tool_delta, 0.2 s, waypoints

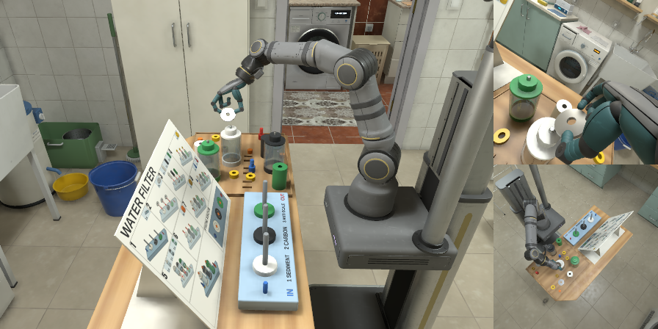R -60 508 1071, 0 95 -32, -100 0 3, 25, tips 13 14 91, 13 65 92, 5 38 53. Base. Camera 684, 0 55 84, 100 0 0

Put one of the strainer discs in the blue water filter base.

R576519506500501497485t501510498i501490497m500500500 B500500500
